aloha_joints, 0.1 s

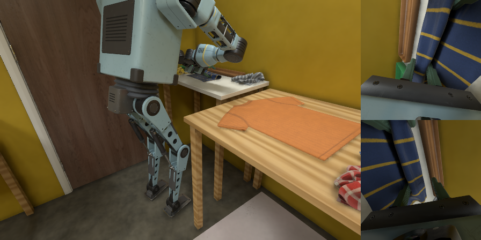R joints 68 17 -95 104 -2 -100 15, 468 -57 839, 78 -20 -59, 56 -17 81, 54. L joints 27 13 -40 107 -11 -57 -57, 505 62 828, 79 -21 -58, -55 16 -82, 29. Torso joints 476. Base. Camera -597 -796 1127, 63 63 -44, 69 -73 -6
[0.463, 0.226, -0.694, 1.860, -0.191, -0.995, -1.003, 0.26, 1.195, 0.290, -1.665, 1.820, -0.035, -1.739, 0.267, 0.49, 0.476, 0.000, 0.000, 0.000]

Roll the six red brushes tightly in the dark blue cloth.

[0.465, 0.226, -0.693, 1.858, -0.191, -0.993, -1.003, 0.23, 1.195, 0.299, -1.634, 1.847, 0.022, -1.743, 0.246, 0.57, 0.476, 0.000, 0.000, 0.000]
